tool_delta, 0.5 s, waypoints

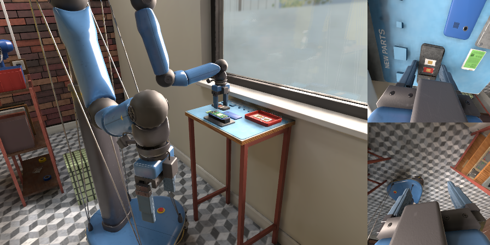R -78 384 452, 0 100 0, -38 0 -93, 94. L 186 481 1354, 0 100 0, -85 0 -52, 58. Base. Camera 495, -2 39 92, 100 6 0

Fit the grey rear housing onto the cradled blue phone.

R500500500 L500500501500500500486 B500500500
